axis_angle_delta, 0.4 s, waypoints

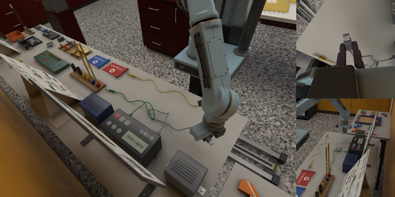R 521 287 827, 0 0 -100, 91 -43 0, 15. Base. Camera 868 370 1402, -46 -50 -74, -65 76 -11

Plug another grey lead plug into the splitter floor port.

position: 3.3 2.5 0.0; rotation: 0.00 0.01 -1.00 35.2; gripper: 0.0
base: 0.0 0.0 0.0
